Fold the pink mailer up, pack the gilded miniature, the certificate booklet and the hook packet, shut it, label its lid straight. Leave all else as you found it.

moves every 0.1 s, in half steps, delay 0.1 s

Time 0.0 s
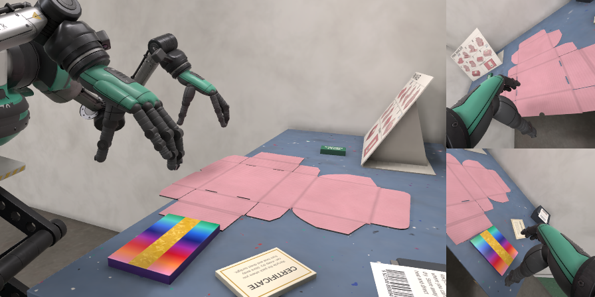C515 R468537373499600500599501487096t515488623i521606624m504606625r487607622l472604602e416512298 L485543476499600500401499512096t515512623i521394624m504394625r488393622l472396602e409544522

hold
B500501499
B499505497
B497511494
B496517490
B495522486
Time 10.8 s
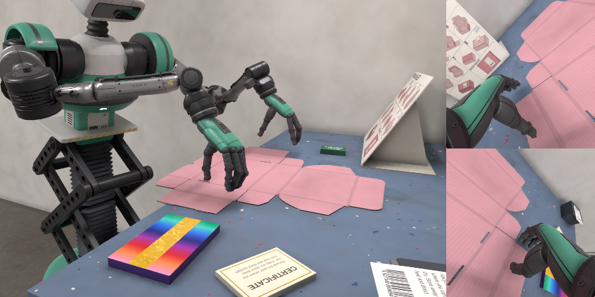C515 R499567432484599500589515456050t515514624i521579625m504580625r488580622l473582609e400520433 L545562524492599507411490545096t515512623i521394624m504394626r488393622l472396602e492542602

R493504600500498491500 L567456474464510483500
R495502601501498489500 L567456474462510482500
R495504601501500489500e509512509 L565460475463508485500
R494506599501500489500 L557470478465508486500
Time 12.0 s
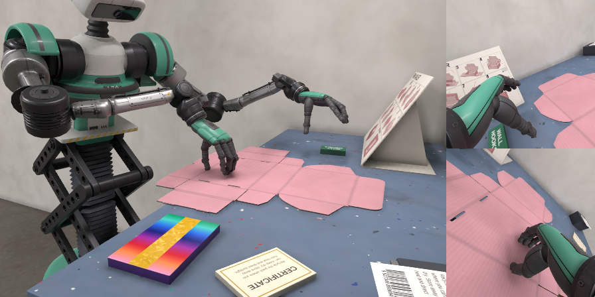C515 R497574476502600499590498457050t515513624i521579625m504579625r488580622l473582609e402530438 L577550510511582444423543547096t515512623i521394624m504394626r488393622l472396602e489549596

R493516501490500480500 L505502498
R493516501489500477500i500501501e477512492 L502502496
R496516500487500476500t501501500 L500504496499502502500
R496516500487500476500m500500501 L501506494496504503500
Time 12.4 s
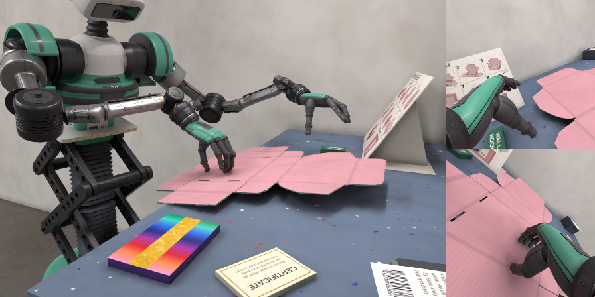C515 R496574476514599493589484457051t514514624i521579625m504579625r488580622l473582609e399532437 L578550510512580441424545547096t515512623i521394624m504394626r488393622l472396602e489550596

R496518500488500474500 L500510491495506502500
R496518498488500474500t502502500i501502500 L500512487494508504500
R496518498489500477500t502502501 L500514485493510506500
R498516499488500479500 L500514482490512507500
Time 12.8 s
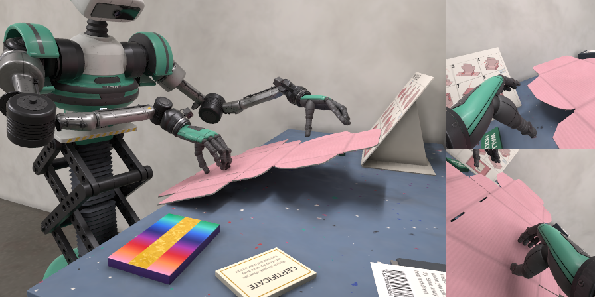C515 R495574477535592483583461460051t514513624i521579626m504580625r488580622l473582609e395536436 L577552508507578438425546548096t515512623i521394624m504394626r488393622l472396602e489550594

R499516497490500480500t503502501 L497516479488512507500
R502516496493500486500e493510501 L492516470482518514500
R504516495495500491500e497504501 L486520458480522519500
Rt503502500m500499500 L483520448477524527500
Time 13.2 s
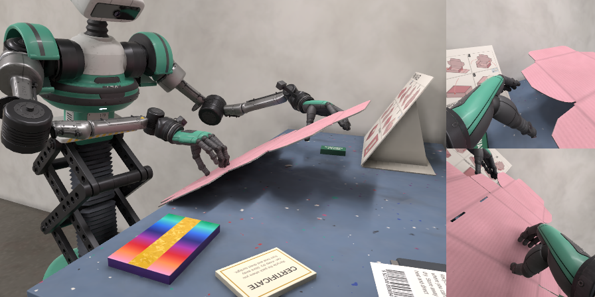C515 R494574477548585477577447463051t514514625i521580626m504580625r488580622l473582609e392539436 L575554503496572431427545552096t515512623i521394624m504394626r488393622l472396602e490551589

Rt503503500i500499500 L481520442476524533500
L481522442476520537500
Rt504503500 L481522442479514541500
L482522443482510543500
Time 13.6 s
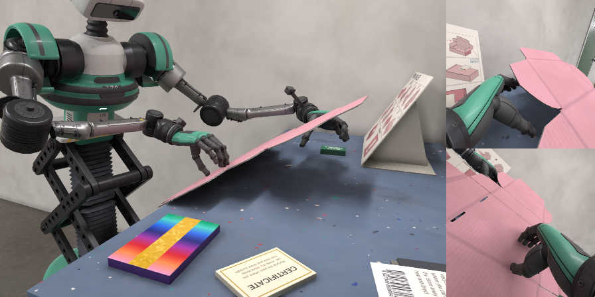C515 R494574477549584476576445464051t514514625i521580625m504580625r488580622l473582609e392538436 L569557492469554422427539556096t515512623i521394624m504394626r488393622l472396602e492549576

Rm501499500 L485520447485508542500
L490518460489504532500
Rt504504500 L494512475494502522500
Rt505504500 L499506488
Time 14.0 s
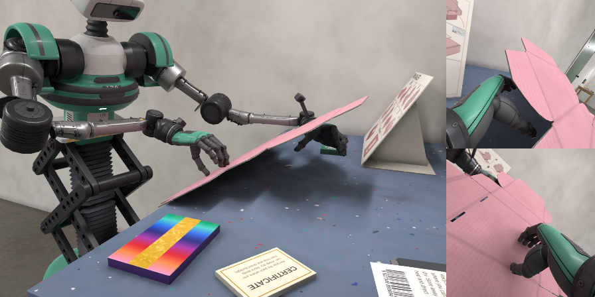C515 R494574477549584477576445464051t514513624i521580625m504579625r488580622l473582609e392538436 L565560482452535419422525557096t515512623i521394624m504394626r488393622l472396602e493546565

Ri499498500 L502504496
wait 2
R505514494
Rt506504500
Ri500497500m500500501 L505504498
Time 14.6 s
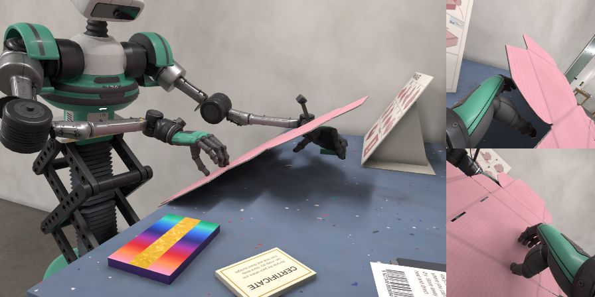C515 R494574477549584477576445464051t514514624i521580625m504579625r488580622l473582609e392538436 L564561480450531419421521557096t515512623i521394624m504394626r488393622l472396602e493546564

Rt506504500 L505506498
hold
Rt506504500m499500500
hold
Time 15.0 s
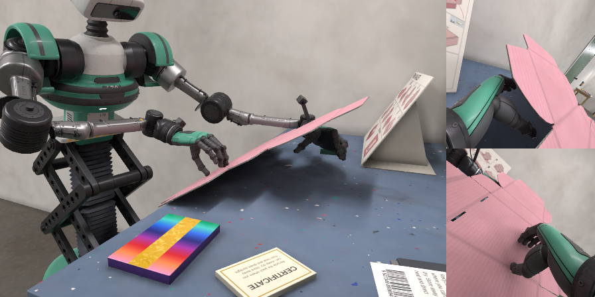C515 R494574477549584477576445465049t514514624i521578625m505579625r488580622l473582609e392538436 L564561480450531419421521557096t515512623i521394624m504394626r488393622l472396602e494545564

Rt506504500
R507514494502502501500 L503502499501500503500
R508514493502502505500 L503504499502500505500
R510514493506502511500i500500499 L502508501503498508500
R512514493509502519500t506504500 L500512504505496513500
R513514491511502523500 L497514505508496517500
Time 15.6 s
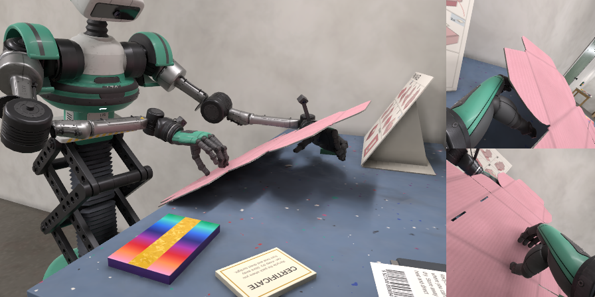C515 R494574477546586478578449463050t516514624i521578625m504579625r488580622l473582609e392538436 L564561480449530419420518557096t515512623i521394624m504394626r488393622l472396602e494545564

R513516491512500526500i500501501 L498514504509496519500
R511518490513500528500t504505500i500501501 L496512503508496517500
R511520490513502528500e521482503 L496512500507496512500
R511522492515502529500m500501501 L493512497506498507500
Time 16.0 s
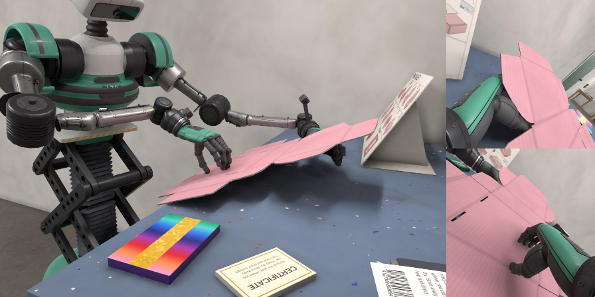C515 R495574477530594486585467460050t516514624i521578625m504579625r488580622l473582609e395535436 L563564481448528419417504555096t514512623i521394624m504394626r488393622l472396602e492548567

R511524492514500531500i500503501 L487510494505500503500
R507526494514500531500t499501500 L486506493504502500500t504503499
R504528495512500530500t496497500i501506501m500504502 L483502494
R502530496510500527500t496496500 L478498496503502499500t507505499
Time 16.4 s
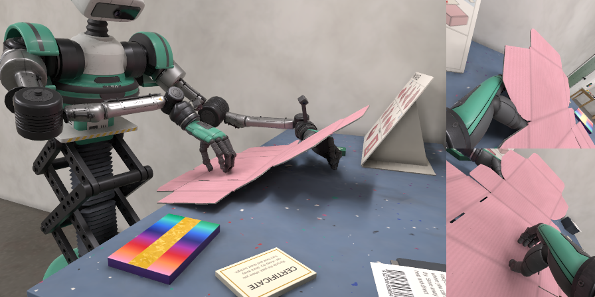C515 R497574476515599493589483458043t520518624i521575625m503577624r488580622l473582609e400531437 L561566481448529420416500555096t511510623i521394624m504394626r488393622l472396602e491550569

R500532496509500519500i501507501m500505502 L474490503
R499532497505500513500t497497500i501508501 L472486509501500494500t508506499
Rt497497500m501506502 L468482512494498489500t511508498
R496534498i501510502m501506503 L465480513491500482500t511509498
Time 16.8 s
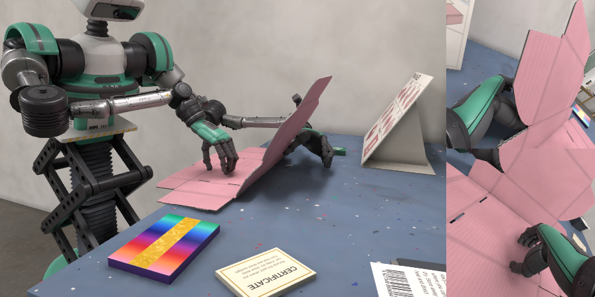C515 R497574476504600499590496457045t517516624i521575624m504577624r488580622l473582609e402530438 L556564482448532421417502556096t510507624i521394624m504394626r488393622l472396602e488554573

Rt497496500m501507503 L465480513487500476500t511510497e469530534
Ri501512502 L465482513486500469500t510510497
Rt497496500i501512501m500508502 L466488515483500466500t508511496
R500534496501500507500t497495501i501513501 L466490515481500465500t506510496
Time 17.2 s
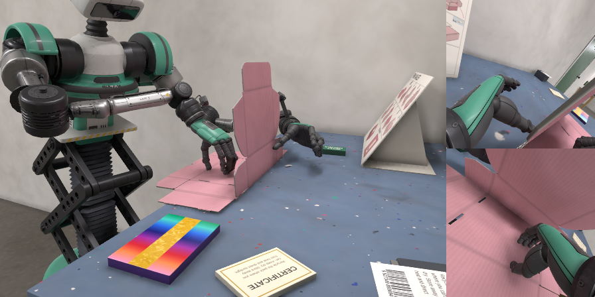C515 R497574476503600499590497457045t516516624i521576626m504577625r488580622l473582609e402530438 L549560485454534418419522554096t517509624i521394624m504394626r488393622l472396602e481560580

Rt496494501i501512500m500508502 L466494515482500463500t503510496
Ri501511500 L469496514483500466500t502508497
Rt497494501i501508499 L477500511487502472500
Rt499501500i499502499m500502500 L486502507491502481500t500507497
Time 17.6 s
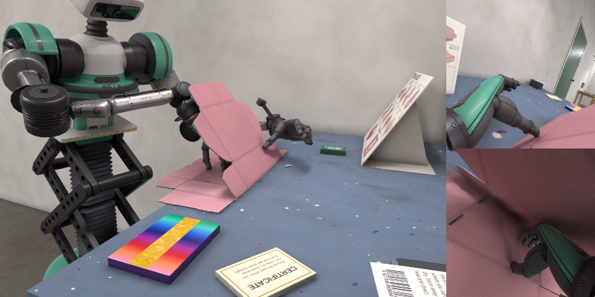C515 R497574477502600500590498457052t515516624i522586626m504579625r488580622l473582609e403530438 L542558488463534413428549549096t522513623i521394624m504394626r488393622l472396602e471567581

Rt500511499i499493500m500498500 L493506501495502491500t497509497
Rt501521497i499487500m500495499 Lt496510496
Rt502524495i499485499m500493499 Lt495511496
Rt502522496i499488499m500494499 L505508494502500505500t494511495
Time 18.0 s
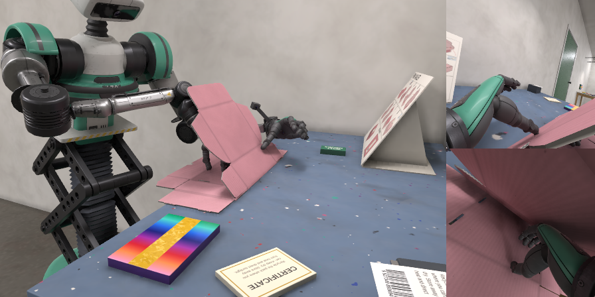C515 R497574477501600500590499457052t515516624i521587626m504579625r488580622l473582609e403530438 L540557490466533412434558547096t521510624i521394624m504394626r488393622l472396602e469568581

Rt501516497m500499500 L516510490507500514500t494511495
Rt500498501i500493500m500502501 L529510485513500524500t494511495
Rt498479504i500500501m500508502 L540510481516500532500t493509496
Rt498478504m500509502 L548510478517500534500t494506497
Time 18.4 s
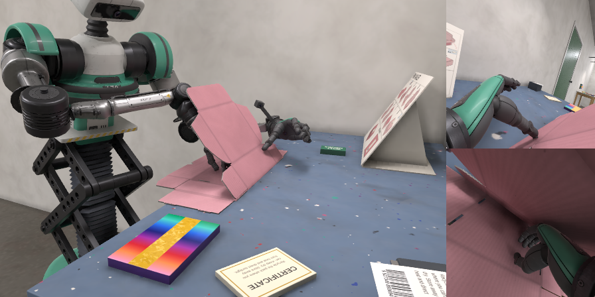C515 R498575476504600500590496457025t516535621i521579624m504572624r488580622l473582609e403530438 L542558488462533413429549550096t517516622i521394624m504394626r487393622l472396602e472567581

Rt498474503i500501501m500510502 L551514480518502533500t496502499
R493530497t498472503m500509502 L552518483516504527500t498500500
Rt498471502i500502501 L552520487513502519500t499498501
Rt497471502 L551514495513500510500t500498501
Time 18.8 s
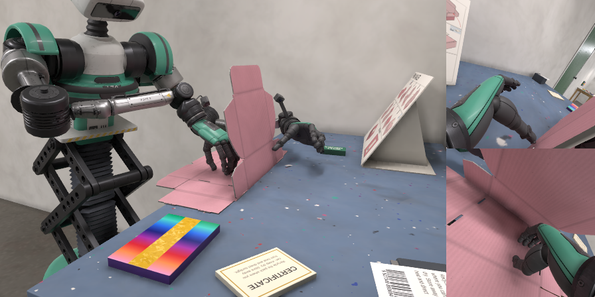C515 R498575476503600500590497457034t517529622i521578625m504578625r488580622l473582609e403530438 L551559485454533418421528555096t512519620i521394624m504394626r487393622l472396602e483559577

Rt497471501m500506501 L551502508513500495500t501497501
Rt497473500 L551492524514498480500t502497501
R492532498t497475499i499503500 L549484536514494465500t503496502
R492528498m500504501 L544478547518488457500
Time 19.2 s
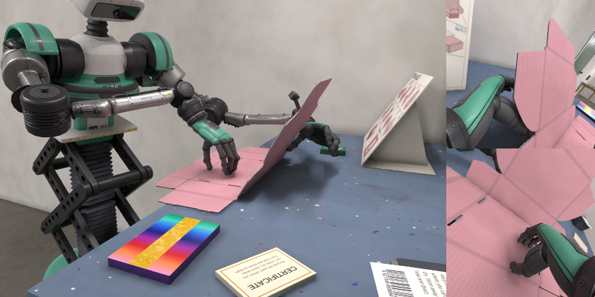C515 R497574476502600500590498457051t516513624i521578626m504581625r488580622l473582609e403530438 L562561486454541421421522558096t513516621i521394624m504394626r488393622l472396602e491551573

R494520499m500503501 L539476554520482457500
R492510498t497486499 L531478556522480462500
R492500498t497487499i500503500m500502501 L527476557526476468500
R495488497t498491499 L520474556529472476500
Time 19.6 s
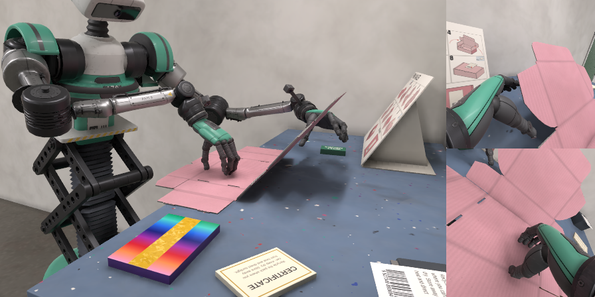C515 R497574476501600500590499457058t515506625i521579625m504581625r488580622l473582609e403530438 L571557498478563425424537553096t515513623i521394624m504394626r488393622l472396602e491551583

R498474499t500505500i500501500m499500501 L513472552532472484500
R495464502499498497500t502515501i500498500m500497500e500480491 L500472551533474496500
R486464507496498494500t502515501m500496499 L481476551535480505500
R473468510494498489500t501511500 L456480548535492510500
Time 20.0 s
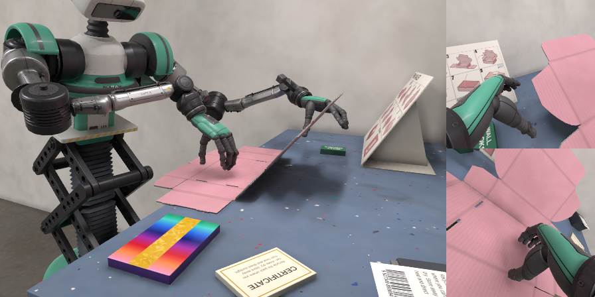C515 R496569476501600500590499457063t514503624i521581626m504582626r488580622l473582609e403528437 L575552510501580440419535546096t515513623i521394624m504394626r487393622l472396602e490547597

R462468515491496481500 L428484546533504513500
R452472517490496478500 L411486544532512517500e497460558
R451474519490496478500 L407488543531518519500
R459478516491496481500 L417492536527518517500
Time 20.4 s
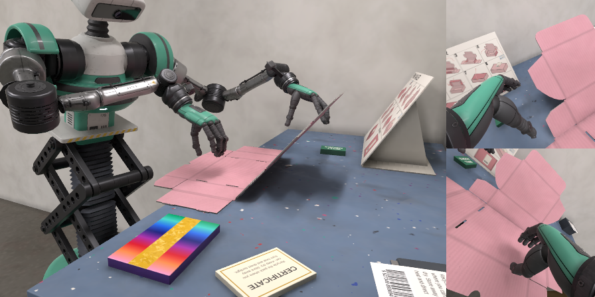C515 R489563479514599494590485460050t515514624i521579626m504579625r488580622l473582609e397527433 L562549520494592461416516552096t515513623i521394624m504394626r488393622l472396602e490540609

R470486512493496486500 L439496527518512513500
R481492507495498491500 L464498516511508510500
R492496503 L485498508
hold
